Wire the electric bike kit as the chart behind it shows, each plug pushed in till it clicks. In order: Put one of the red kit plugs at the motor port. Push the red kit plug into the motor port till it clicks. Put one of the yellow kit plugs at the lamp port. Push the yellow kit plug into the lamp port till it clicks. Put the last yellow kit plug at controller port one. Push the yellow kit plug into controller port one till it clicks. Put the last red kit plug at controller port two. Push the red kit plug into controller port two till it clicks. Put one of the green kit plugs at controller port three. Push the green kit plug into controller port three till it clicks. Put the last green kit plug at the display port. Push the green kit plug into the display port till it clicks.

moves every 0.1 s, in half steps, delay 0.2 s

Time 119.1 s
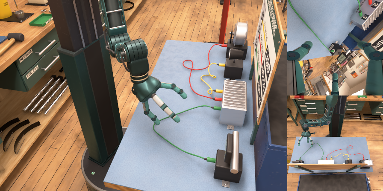C540 R513654417569567473566426489146t500418652i570541653m430541653e466629489

Rt500499500
hold
Rt500501500
hold
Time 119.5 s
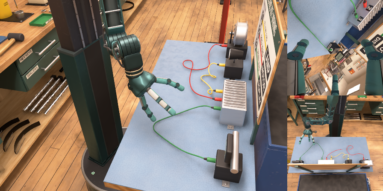C540 R512653419571564471564424490148t500416653i573542653m427542653e465630492

hold
hold
hold
hold
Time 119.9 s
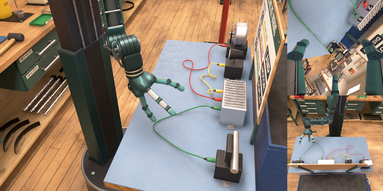C540 R512653419571564471564424490148t500416653i573542653m427542653e465630492

hold
hold
hold
hold
